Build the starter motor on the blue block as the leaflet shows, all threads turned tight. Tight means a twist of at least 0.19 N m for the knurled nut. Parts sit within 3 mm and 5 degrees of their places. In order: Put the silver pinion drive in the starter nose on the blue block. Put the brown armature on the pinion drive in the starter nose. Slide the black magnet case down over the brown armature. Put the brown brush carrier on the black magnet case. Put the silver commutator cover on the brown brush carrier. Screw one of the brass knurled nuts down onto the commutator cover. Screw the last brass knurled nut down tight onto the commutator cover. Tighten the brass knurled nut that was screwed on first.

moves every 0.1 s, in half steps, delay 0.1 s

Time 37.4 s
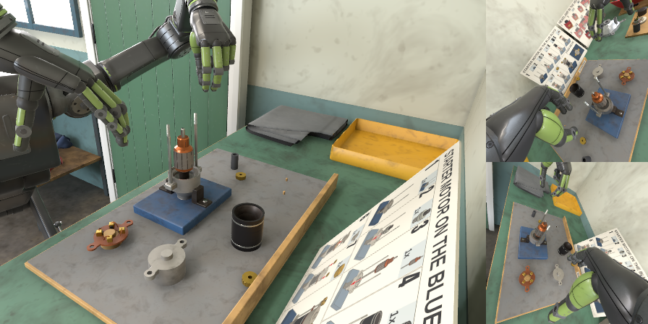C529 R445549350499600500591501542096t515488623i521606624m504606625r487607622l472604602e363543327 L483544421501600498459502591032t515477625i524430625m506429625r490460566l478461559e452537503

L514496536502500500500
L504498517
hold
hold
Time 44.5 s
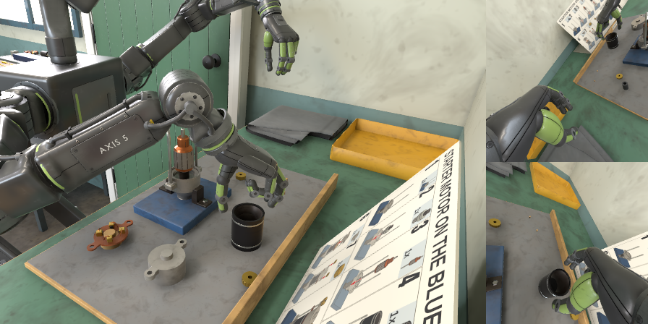C529 R505586370500600500594500533070t515504624i524589625m506589625r490540566l479539560e417568342 L524548484501600500444500583032t515477625i524430625m506429625r490460566l478461559e460523554

R498528501
R498520501500500500500
R498508501 L498498501
hold
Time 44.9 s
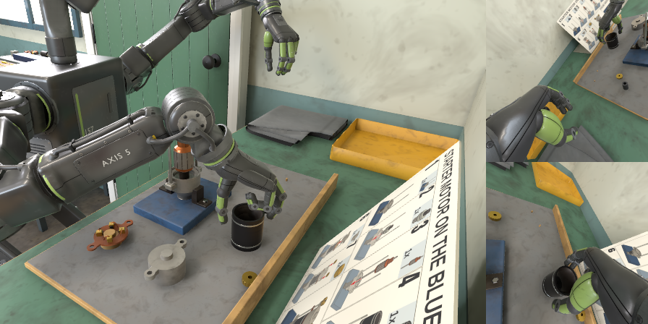C529 R505591370499600499594501533070t515504624i524589625m506589625r490540566l479539560e416571342 L524548484501600500444500583032t515477625i524430625m506429625r490460566l478461559e460523554

R498498500
hold
Rt500506500i500493500m500494500
Rt500512500i500487500m500488500
Rt500512500m500488500
Rt500505500i499498500m500498499r500500499l500500499
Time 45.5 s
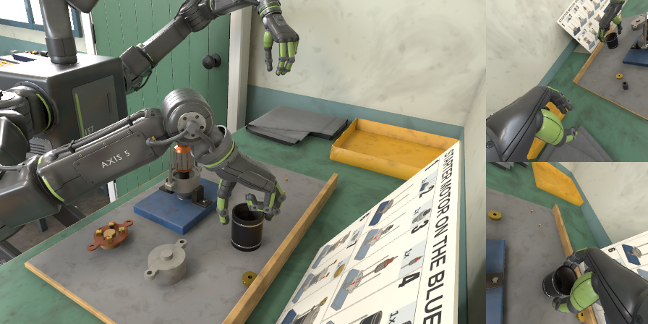C529 R505592370499600500594501533059t515510624i524583625m506584625r490540566l479539560e416571342 L524548484501600500444500583032t515477625i524430625m506429625r490460566l478461559e460523554

R498498501t501512499i499495500m500496499r500500497l500500497
Rt502523496i499490499m500491497
Rt502525495i499487498m500489497r500500497l501500497
Rt502528493i499483497m500484496r500500497
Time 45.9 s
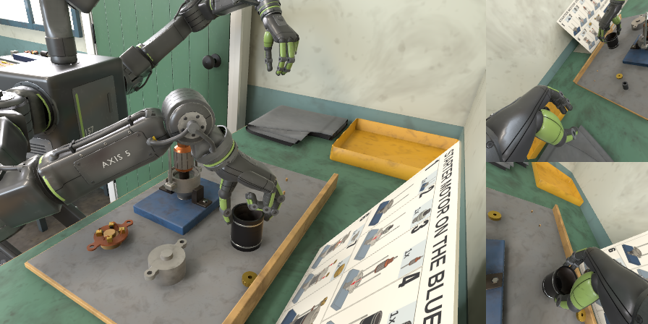C529 R505592370499600499594501533051t515515624i524581626m506581625r490540564l479539558e416571342 L524548484501600500444500583032t515477625i524430625m506429625r490460566l478461559e460523554

Rm500483497r500500497l500500498
Ri498483498r500500497l500500498
Rm500485497r500500497l500500498
R498494501t502527494i498485498l500501498
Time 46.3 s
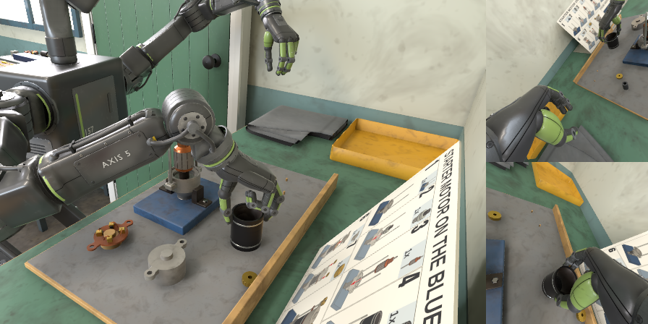C529 R505592370499600500594501533050t515515624i524579625m506580625r490540560l479540555e416571342 L524548484501600500444500583032t515477625i524430625m506429625r490460566l478461559e460523554

R498480501t502525495i498487498m500488497r500501497l500501498
R495460503t501523496i498488498m500489497l500501498
R487432511500502498500t501521497i498489499m500490498
R477410519t501520497i499490499m500491498r499501499l500501499
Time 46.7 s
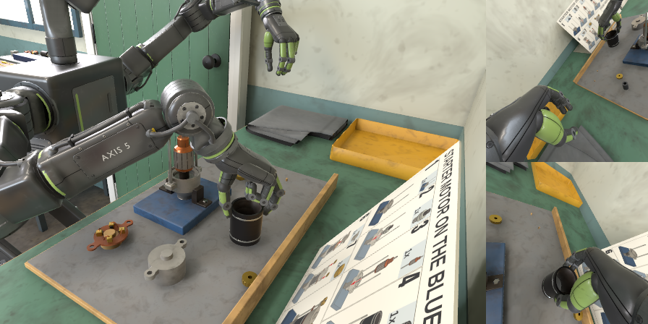C529 R505587370499600500594501533050t515514624i524579625m506580625r491541557l479541552e416570342 L524548484500600500444500583032t515477625i524430625m506429625r490460566l478461559e460523554

R469396525500502500500t501519497l500501499e508450508
R466396529t501520497r499502499e510446511
R464396530500502500500t501521496i499489498m500490497e509448513
R466396529500504500500t501523496m500489497e509450514
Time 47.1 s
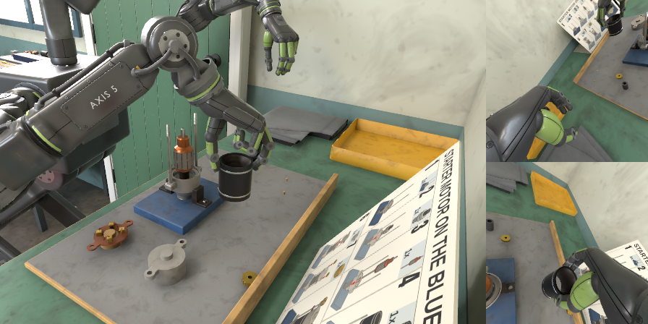C529 R498566376499600500595501532051t515514624i524579626m506580625r490542556l478542551e418560343 L524548484501600500444500583032t515477625i524430625m506429625r490460566l478461559e460523554

R467398527i498488498e510448519
R466396529500502500500t501525495
R461398532500502500500
R459402533500502500500m501488497
